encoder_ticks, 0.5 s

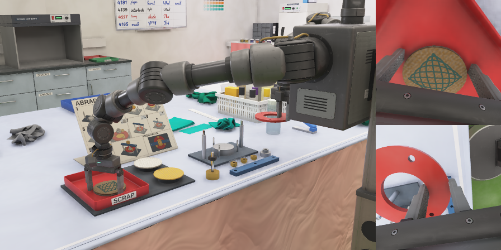R joints 103 32 -112 130 -71 -2 99, 407 -212 173, 0 0 -100, -100 6 0, 35. L joints 81 36 -127 38 -56 26 39, 600 534 24, 0 0 -100, 90 44 0, 110. Torso joints 787. Base. Camera -500 1137 596, 72 -64 -28, -67 -74 -2
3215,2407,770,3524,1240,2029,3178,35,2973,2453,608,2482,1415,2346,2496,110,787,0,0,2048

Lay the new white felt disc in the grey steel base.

3216,2407,770,3529,1239,2026,3182,23,3015,2485,617,2534,1384,2325,2490,110,788,0,0,2048
